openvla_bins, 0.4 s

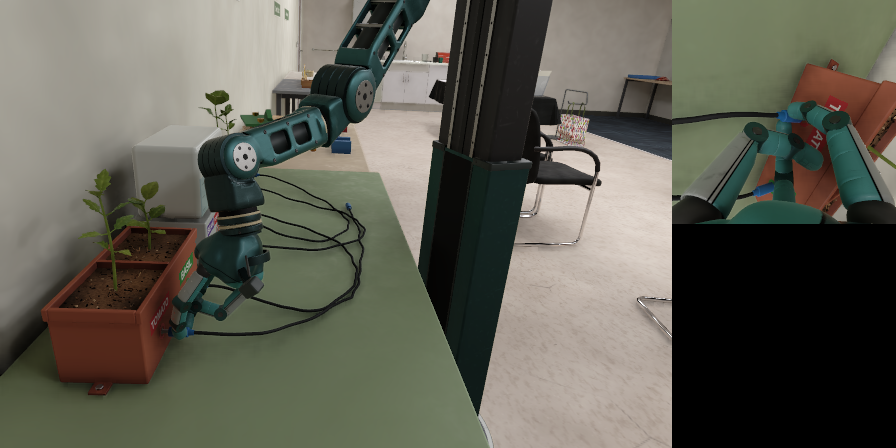R -205 146 660, -53 85 10, -85 -52 -7, 21, tips 0 29 107, 12 7 154, -12 7 154. Base. Camera 434, 5 -93 -37

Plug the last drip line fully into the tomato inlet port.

121 128 128 128 128 128 12 128 128 128 128 128 128 128 128 128 128 128 128
